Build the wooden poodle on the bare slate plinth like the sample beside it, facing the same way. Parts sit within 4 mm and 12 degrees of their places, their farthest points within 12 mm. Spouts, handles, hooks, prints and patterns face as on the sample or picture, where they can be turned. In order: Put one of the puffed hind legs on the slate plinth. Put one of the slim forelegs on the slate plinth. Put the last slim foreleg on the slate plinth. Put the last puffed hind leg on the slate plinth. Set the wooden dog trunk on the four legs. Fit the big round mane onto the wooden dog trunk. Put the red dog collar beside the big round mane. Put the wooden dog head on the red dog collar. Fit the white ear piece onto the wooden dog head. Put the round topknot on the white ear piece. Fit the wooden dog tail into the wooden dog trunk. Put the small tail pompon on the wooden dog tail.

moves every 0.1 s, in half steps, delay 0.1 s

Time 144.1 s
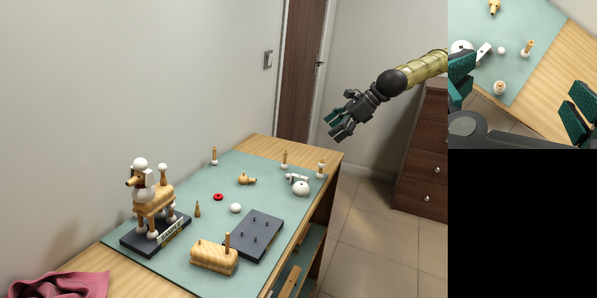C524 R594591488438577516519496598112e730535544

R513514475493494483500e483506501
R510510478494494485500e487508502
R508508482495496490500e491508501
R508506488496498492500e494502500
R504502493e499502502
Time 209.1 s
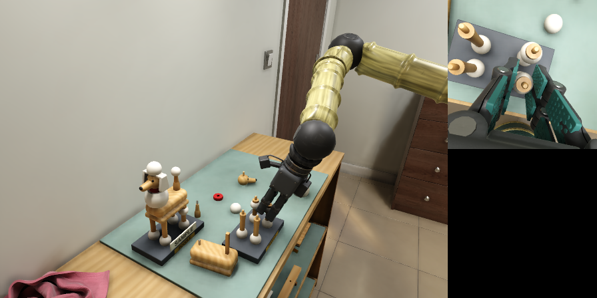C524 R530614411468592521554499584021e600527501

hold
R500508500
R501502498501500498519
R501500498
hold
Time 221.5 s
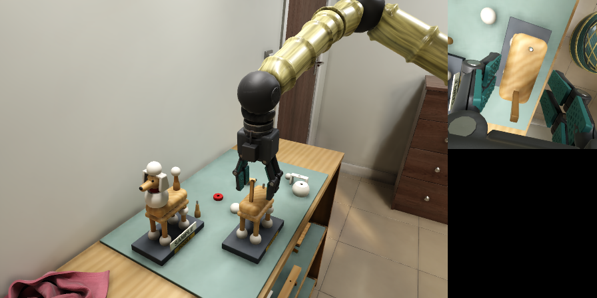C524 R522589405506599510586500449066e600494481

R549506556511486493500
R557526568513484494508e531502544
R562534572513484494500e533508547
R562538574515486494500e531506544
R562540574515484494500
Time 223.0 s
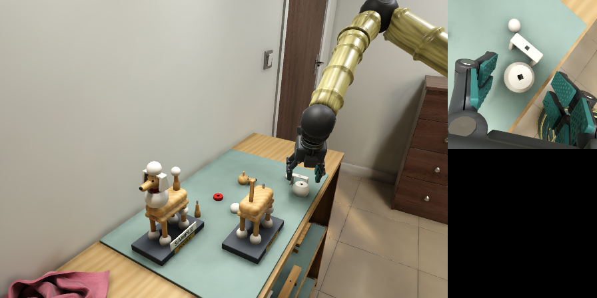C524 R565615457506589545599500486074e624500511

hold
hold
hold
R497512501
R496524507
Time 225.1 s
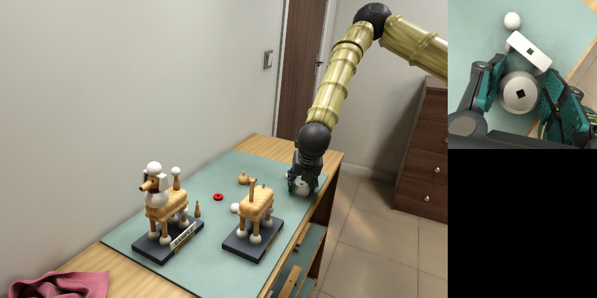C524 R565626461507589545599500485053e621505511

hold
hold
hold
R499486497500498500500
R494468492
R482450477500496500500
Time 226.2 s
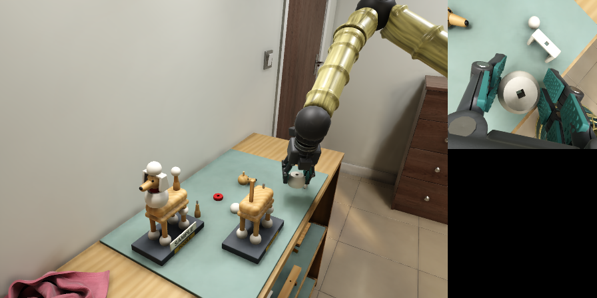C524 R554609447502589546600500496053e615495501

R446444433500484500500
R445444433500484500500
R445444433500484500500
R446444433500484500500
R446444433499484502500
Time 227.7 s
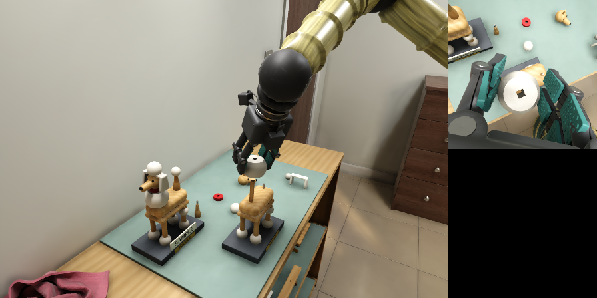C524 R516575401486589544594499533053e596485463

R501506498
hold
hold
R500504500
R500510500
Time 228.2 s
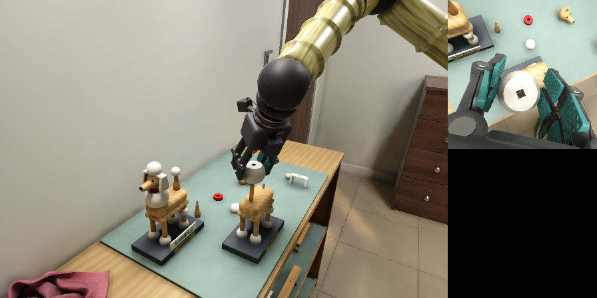C524 R516577401485589543594499533053e596485463

R501510498
R501510498
R500512500
R500516500
hold
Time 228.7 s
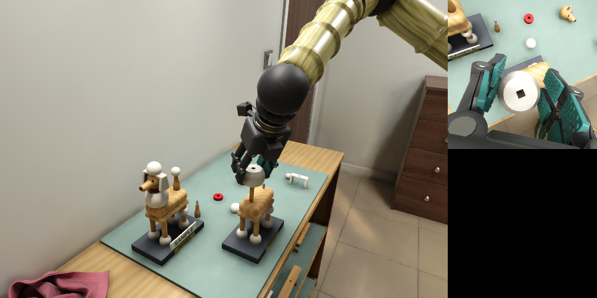C524 R516580401485589543594499533053e595486463

R501502498
hold
hold
R500510500
R500522500
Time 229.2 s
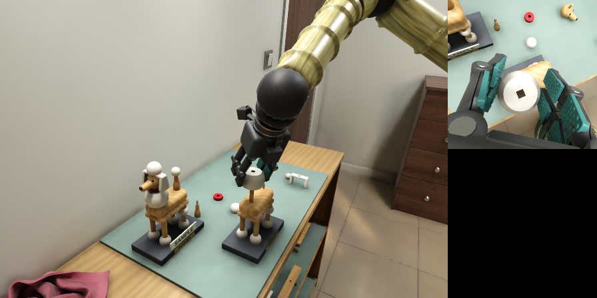C524 R516581401485589543594499533053e594487462

R500532500
R501534498
R501532498
R501528498
R500524500
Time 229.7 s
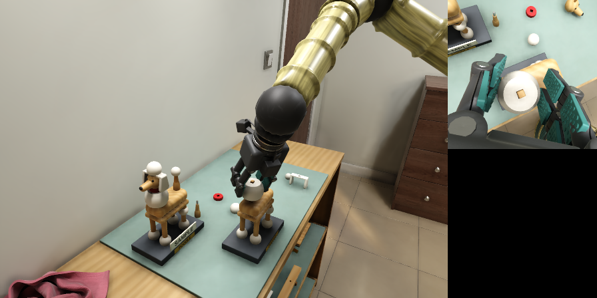C524 R516590401486589543594499533053e592490462

R500520500
R500518500e492514504
R502518501
hold
R499518502
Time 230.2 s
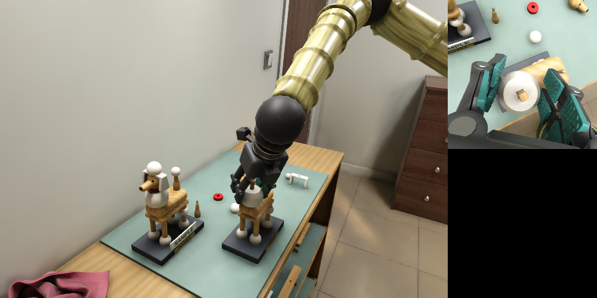C524 R516593401485589543594500533053e591492462

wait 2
R500510500
R501502498501498498516
R501500498
R500498500500500500500
hold
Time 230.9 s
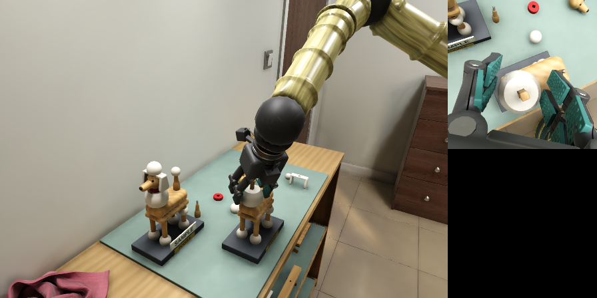C524 R516593401485589543594499534069e591492462

hold
R501500498
hold
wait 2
R501484498
R501470496
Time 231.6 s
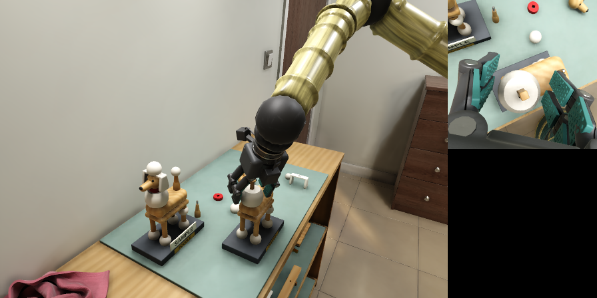C524 R516593401485589543594499534069e591491462

R499460502502496501500
R495464515502490501500
R488486536502486501500
R481510557502482501500
R476532572502478501500
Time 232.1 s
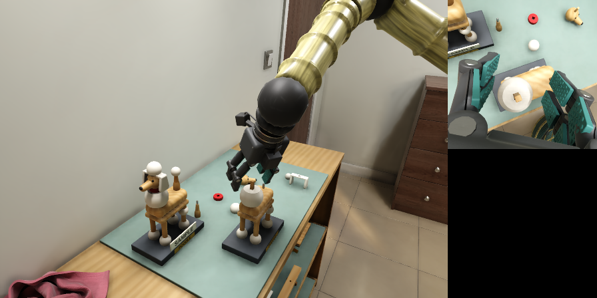C524 R514586406481588543591499541069e595489468

R474542578501476503481
R473548581501474503500
R471546581501474503500
R473548581501476503500
R473548581501476503500e519540561
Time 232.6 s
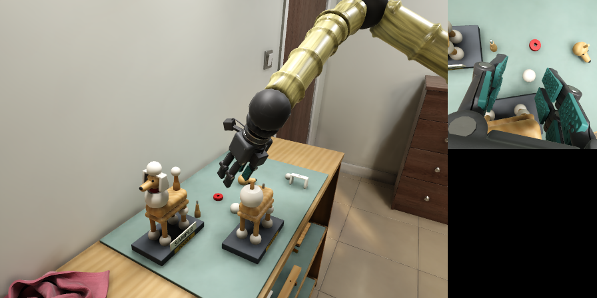C524 R506598428471587539579500561050e600497484

R473548581501474503500
R471548579501474503500
R478554564501480503500
R484556547501486503500
R492548525501490503500
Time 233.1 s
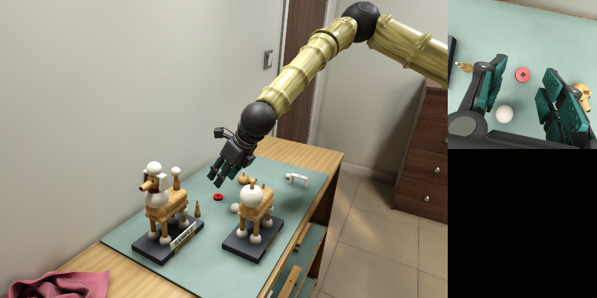C524 R499612448462587532564500577050e604507497

R497536509
R499518502
hold
hold
R496508501
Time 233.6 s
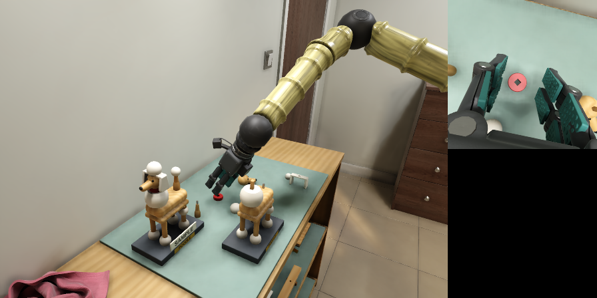C524 R499618450460586532562500579050e603510497

R492520504
R490528505
R490528505
R492524506
R492518504
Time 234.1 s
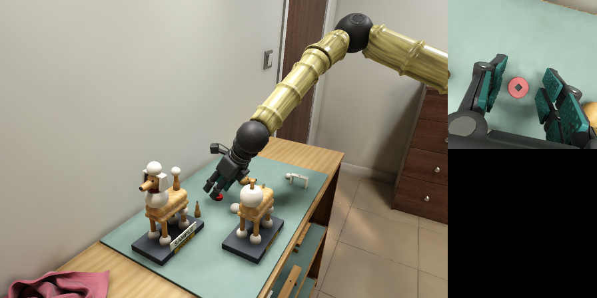C524 R496625452460586532562500578050e600514496

hold
R500502500
hold
hold
R501500498502500501460
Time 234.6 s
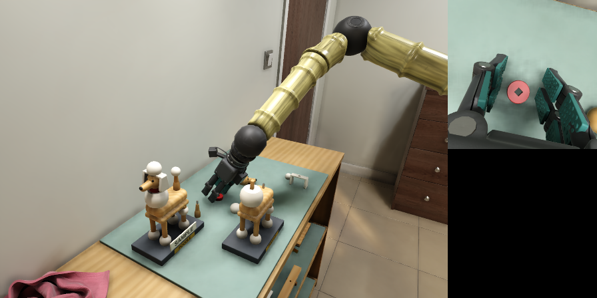C524 R495626452460586532562500578050e600515496

R501498498502500501460
R501498498500500500460
R500500500500500500470
R500500500
hold
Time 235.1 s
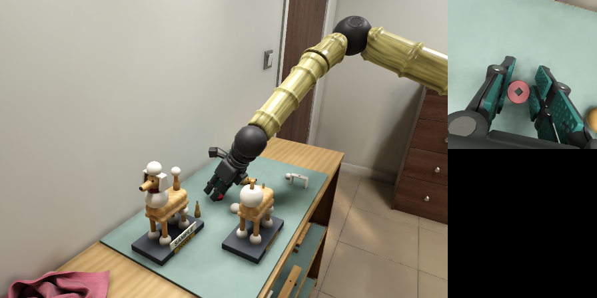C524 R495626452460586532562500578030e600514496

hold
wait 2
R501484498
R501466496500498500500
R503442491500496500500
R506428483500496500500
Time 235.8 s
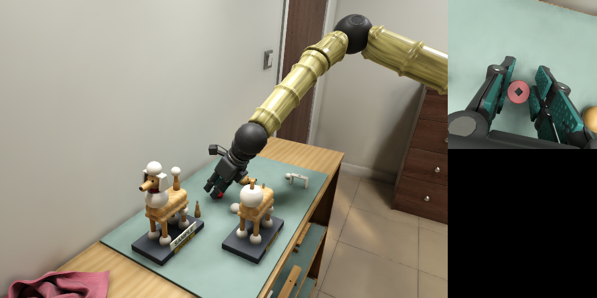C524 R496622452459586532561500579030e602511497

R510420472500490500500
R516422459501486498500
R520428446501482498500
R523434432501476498500
R526438424502474501500
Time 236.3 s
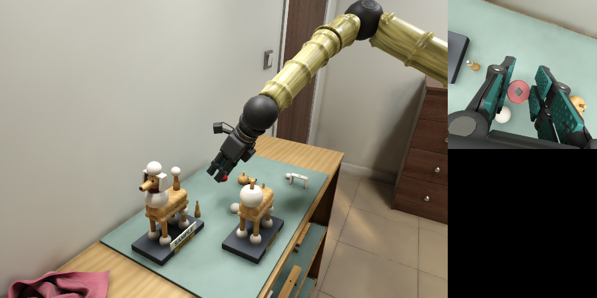C524 R500601441456586526550499586030e608500496

R527440420502472501500
R527442420501472498500
R527442420501472498500e509476492
R529444421500472500500
R529444419500472500500
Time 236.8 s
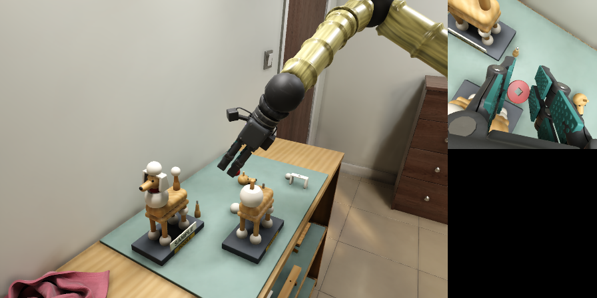C524 R507585419450585516526498596030e611492493

R526446422500472500500
R524450428501474498500
R521472444501480498500
R515494456500484500500
R509514473
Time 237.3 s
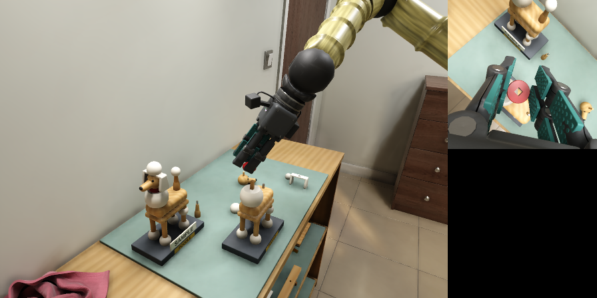C524 R514574401448586505504497600030e611487489

R504524489500496500500
R501520496
hold
hold
hold
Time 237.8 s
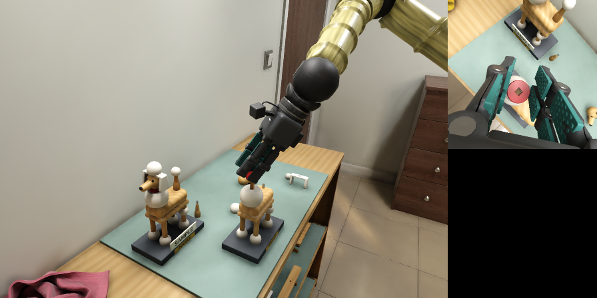C524 R515577398448585503500497600030e610488489

R500502500494500500500
R499504502490500499500
hold
hold
R501500498
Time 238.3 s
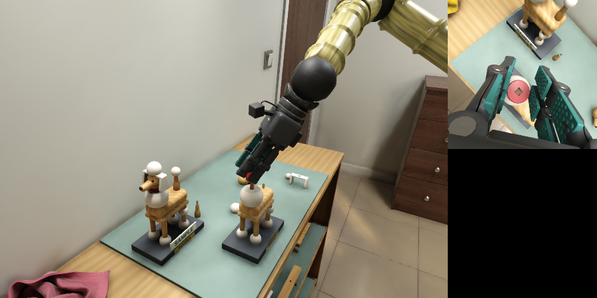C524 R514578399449586499500501600030e610490491

hold
hold
hold
R500500500
hold
hold
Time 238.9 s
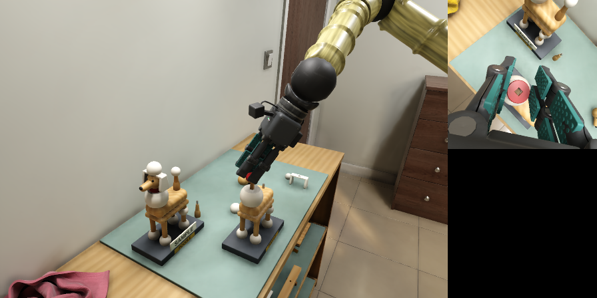C524 R515578399449586499500501600030e610490491

R500504500501498498500
R501508498504498495500
R501510498
R499510497
R500512500
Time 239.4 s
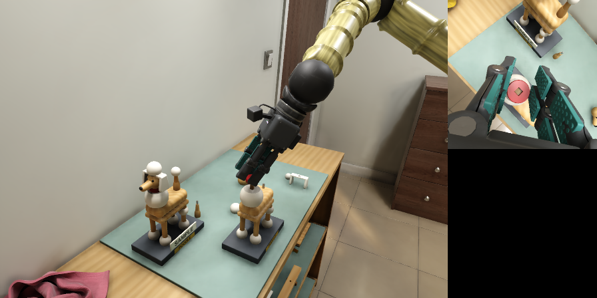C524 R514580399451587500500499600030e609490490

R500514500
R500510500
R501504498
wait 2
R500510500
R500516500
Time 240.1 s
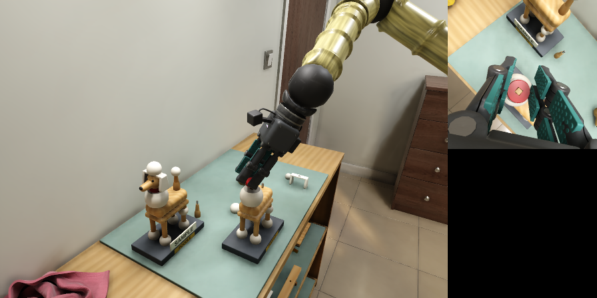C524 R515582399451587500500500600029e609491490

R498524499
R498528499
R498522499
R498522499
R497522501
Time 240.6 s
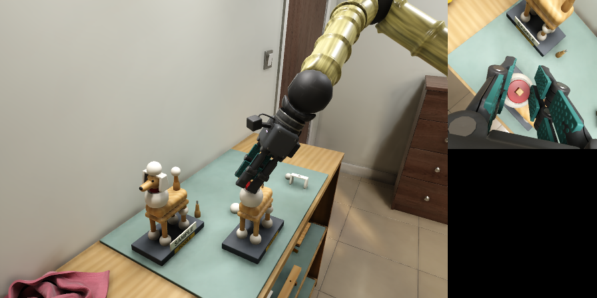C524 R515585399450587500500500600029e607492490

hold
hold
R497510501
R500502500500500500516
R500500500
hold
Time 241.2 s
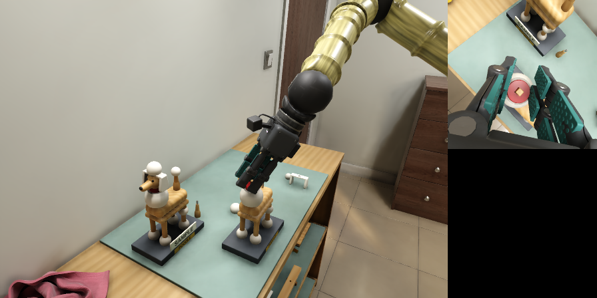C524 R515585399450587500500500600042e608492490

hold
hold
hold
R504484501
R509468505501498498500
R514458520501494498500
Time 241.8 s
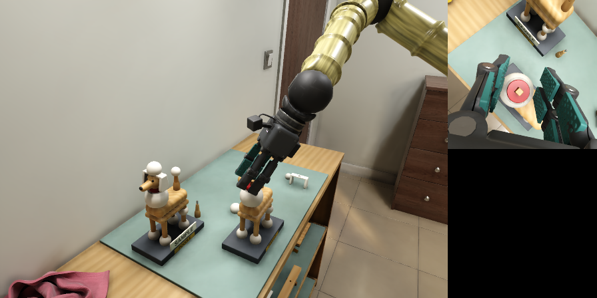C524 R515583399450587500499500600045e609490491

R515462537501490498500
R511488561499486497500
R507520580499482496512e543544574
R505538590499480496500e543556578
R504546594499478496500e545558574
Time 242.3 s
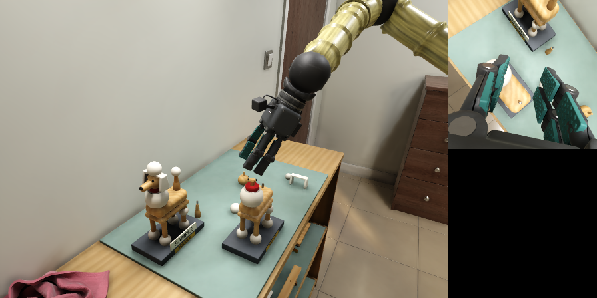C524 R518580414453588494487500599049e621498507

R505546592501476496500e543558565
R505546592502476494500
R503546592502478494500
R502548594501478496500
R504548594501478496500
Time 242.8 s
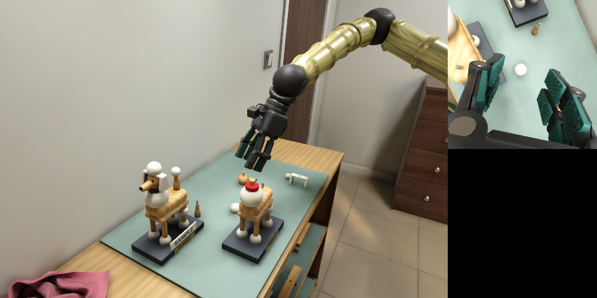C524 R519593440460590485465500594057e633513524

R504546594501478496500
R503544592503478497500
R503546590504478495500
R503544585504478495500
R502542575503482497500
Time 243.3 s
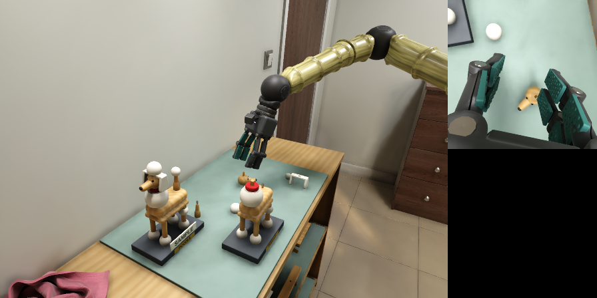C524 R520606466467592479446500584057e642525533

R502540549503488499500
R501532522
R501518504
R500506500500500500500
hold
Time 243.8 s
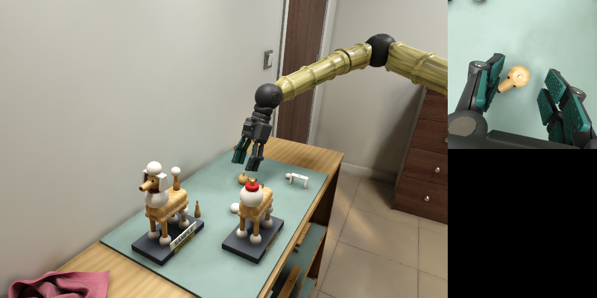C524 R520614475470593477440500580057e644529534

R501498498
hold
hold
R501498496
R501498496
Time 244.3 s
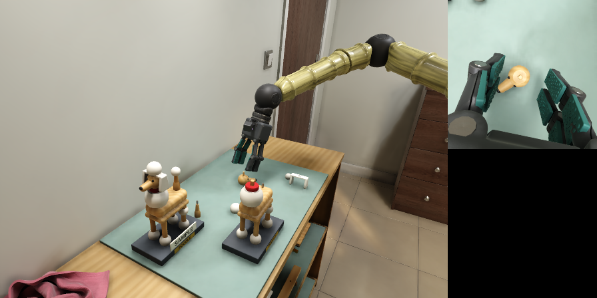C524 R520614475470593477440500580057e644529534

hold
hold
R496512494
R491530490
R487544489
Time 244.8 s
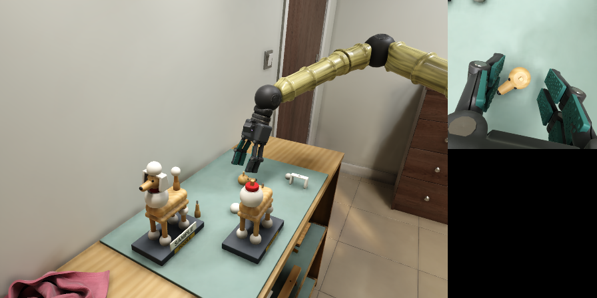C524 R519617474470593477440500580057e642529533

R487548489
R490538492
R494526494
R497512495
hold
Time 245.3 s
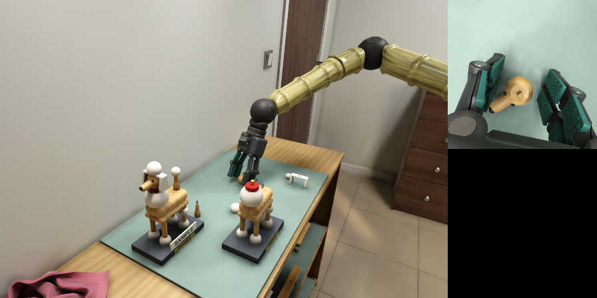C524 R517626472470593477440500580057e637531531

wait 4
R500498500
hold
R500500500
hold
hold
R501498498500500500460
R501498498500500500460
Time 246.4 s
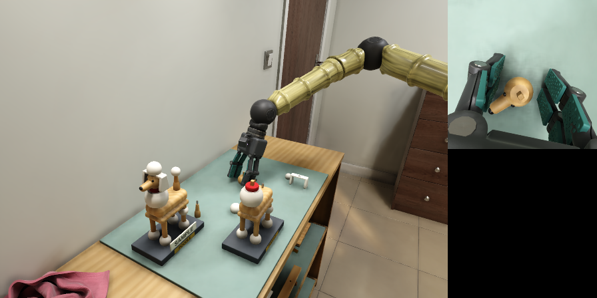C524 R517627473470593477440500580057e637531531

R500498500500500500460
R500500500500500500462
hold
hold
R501482498
